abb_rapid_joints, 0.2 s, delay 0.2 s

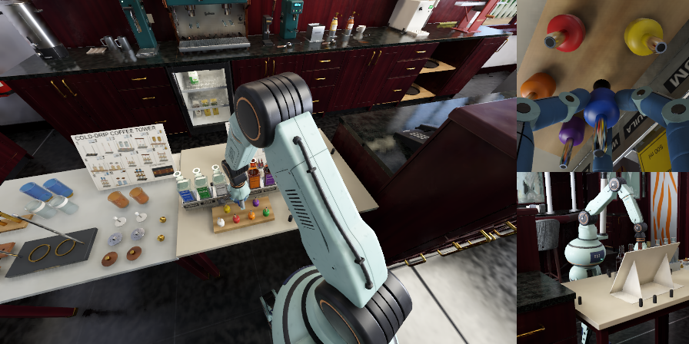R joints -11 40 111 -2 24 20, 444 89 837, -1 0 -100, 99 -13 -1, 25, tips 0 -21 146, 17 10 145, -17 10 145. Torso joints 305. Base. Camera 40 179 1552, 58 -26 -77, -41 -91 0
MoveAbsJ [-10.8,39.8,110.6,-2.4,24.3,20.4], vmax, fine, tool0;
g_MoveTo 24.7;
Set_thumb [0.0,-21.2,145.7];
Set_index [17.1,10.3,145.0];
Set_middle [-17.2,9.9,144.9];
Set_torso [304.5];
Set_base [0.0,0.0,0.0];

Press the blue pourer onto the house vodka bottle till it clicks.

MoveAbsJ [-14.3,31.6,106.6,-2.2,36.7,23.4], vmax, fine, tool0;
g_MoveTo 9.2;
Set_thumb [0.0,-6.6,139.4];
Set_index [1.2,0.4,136.4];
Set_middle [-0.9,0.5,136.3];
Set_base [0.1,-0.1,0.0];
